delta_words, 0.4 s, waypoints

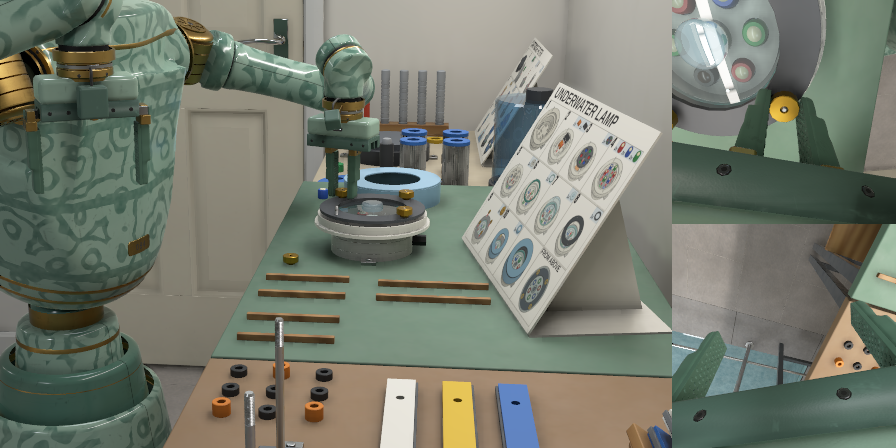R -288 282 1159, -1 100 0, 91 1 41, 110. L 13 414 1628, 0 100 0, -90 0 43, 24. Base. Camera 1319, 0 28 96, 100 0 0

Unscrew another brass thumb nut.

L right 0 ccw 7 close 12 B500500500
